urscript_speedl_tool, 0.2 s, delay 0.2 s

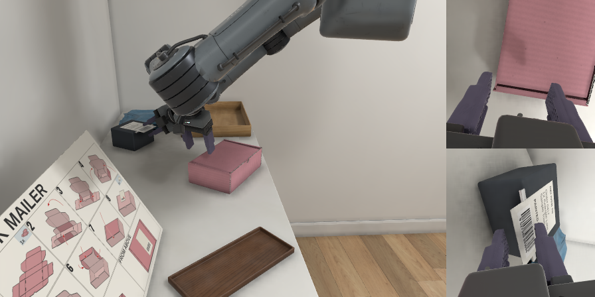R -269 455 1250, -76 53 38, -47 -85 24, 32. L -65 410 976, 17 94 30, 87 0 -49, 64. Base. Camera 535, 0 39 92, 100 -1 0

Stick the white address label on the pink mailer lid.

speedl(in_tool([-0.001, 0.025, -0.013, 0.00, 0.00, 0.00]), a=5) # right
rq_move(254) # right
speedl(in_tool([0.000, 0.000, 0.000, 0.00, 0.00, 0.00]), a=5) # left
rq_move(82) # left
set_base([0.000, 0.000, 0.00])
